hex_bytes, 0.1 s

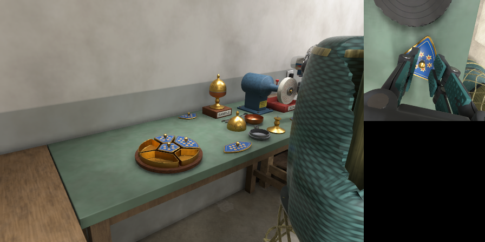R 686 424 1366, 0 100 1, 31 1 -95, 28. Base. Camera 499, 0 34 94, 100 1 0

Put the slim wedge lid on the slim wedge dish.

7FC7F185B800800800C0E800800800
